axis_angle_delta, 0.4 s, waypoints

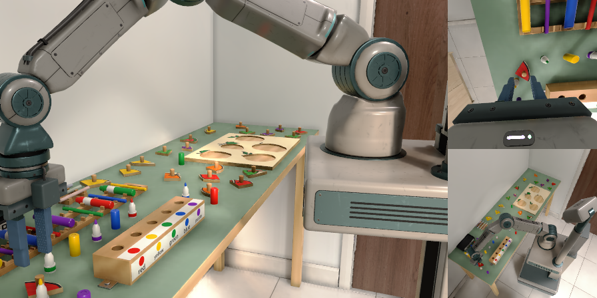R 559 358 71, 0 0 -100, -17 -99 0, 34. Base. Camera 175 872 369, 18 -95 -24, -98 -19 1

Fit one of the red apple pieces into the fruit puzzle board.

position: -0.1 -0.5 -4.6; rotation: 0.69 -0.72 -0.05 0.2
base: 0.0 0.0 0.0
